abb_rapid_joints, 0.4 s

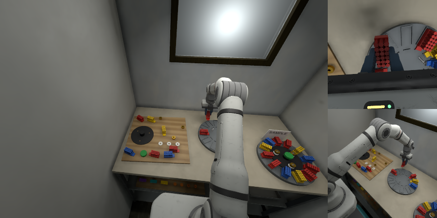R joints 7 57 69 -7 52 0, 741 -109 120, 3 -10 -99, -6 -99 10, 25. Torso joints 589. Base. Camera 7 158 807, 73 7 -67, 10 -99 0
MoveAbsJ [7.3,56.9,68.6,-6.9,52.2,0.1], vmax, fine, tool0;
g_MoveTo 24.5;
Set_torso [589.4];
Set_base [0.0,0.0,0.0];

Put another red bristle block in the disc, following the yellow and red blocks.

MoveAbsJ [13.6,59.7,64.6,-7.8,52.1,-8.4], vmax, fine, tool0;
g_MoveTo 16.7;
